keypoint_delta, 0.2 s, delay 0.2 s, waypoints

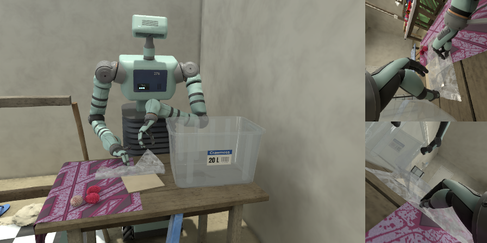R -242 494 1051, 43 76 -49, 29 -63 -72, 0, tips 11 36 105, 14 45 106, 5 38 53. L -157 396 1108, 29 91 -28, 59 6 81, 52, tips 13 -7 104, 17 -72 105, 3 -72 105. Camera 1109, 0 24 97, 100 -2 0

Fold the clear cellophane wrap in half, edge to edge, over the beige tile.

R500501499498505505500499498t503515495i503485494m500500500 L473524437502500505498500497t501500500i500501500m500500500
